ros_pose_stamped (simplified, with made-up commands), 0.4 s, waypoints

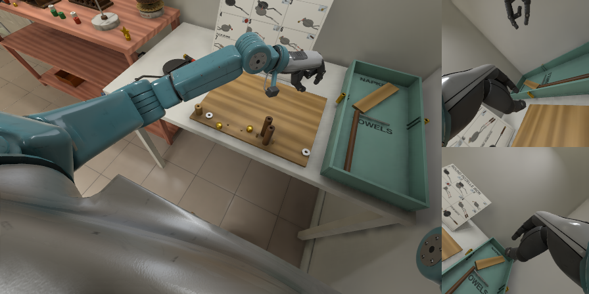R 624 -240 322, 49 11 -87, 84 20 50, 12, tips 15 28 124, 15 67 126, 6 44 74. L 624 -9 181, 33 -38 -87, -57 65 -50, 12, tips 15 -28 125, 15 -67 126, 6 -43 74. Base. Head 26 59. Camera 128 31 547, 46 23 -86, 45 -90 0
right_pose: {position: {x: 0.6241, y: -0.2399, z: 0.3215}, orientation: {x: 0.601, y: 0.756, z: 0.202, w: 0.161}}
right_gripper: {position: 0.0122}
right_thumb: {thumb_x: 0.0149, thumb_y: 0.0281, thumb_z: 0.1241}
right_index: {index_x: 0.0150, index_y: 0.0671, index_z: 0.1260}
right_middle: {middle_x: 0.0061, middle_y: 0.0435, middle_z: 0.0741}
left_pose: {position: {x: 0.6238, y: -0.0090, z: 0.1813}, orientation: {x: -0.341, y: 0.904, z: -0.243, w: 0.092}}
left_gripper: {position: 0.0120}
left_thumb: {thumb_x: 0.0150, thumb_y: -0.0282, thumb_z: 0.1247}
left_index: {index_x: 0.0151, index_y: -0.0667, index_z: 0.1257}
left_middle: {middle_x: 0.0061, middle_y: -0.0435, middle_z: 0.0741}
base: {forward: 0.0000, left: 0.0000, turn_left: 0.000}
head: {pan: 0.461, tilt: 1.037}

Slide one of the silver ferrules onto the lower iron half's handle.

right_pose: {position: {x: 0.6251, y: -0.2408, z: 0.2890}, orientation: {x: 0.601, y: 0.756, z: 0.202, w: 0.161}}
right_gripper: {position: 0.0123}
right_thumb: {thumb_x: 0.0149, thumb_y: 0.0280, thumb_z: 0.1248}
right_index: {index_x: 0.0156, index_y: 0.0668, index_z: 0.1260}
right_middle: {middle_x: 0.0060, middle_y: 0.0439, middle_z: 0.0740}
left_pose: {position: {x: 0.6246, y: -0.0096, z: 0.1486}, orientation: {x: -0.341, y: 0.904, z: -0.243, w: 0.092}}
left_index: {index_x: 0.0153, index_y: -0.0671, index_z: 0.1255}
left_middle: {middle_x: 0.0060, middle_y: -0.0435, middle_z: 0.0737}
base: {forward: -0.0001, left: 0.0000, turn_left: 0.000}
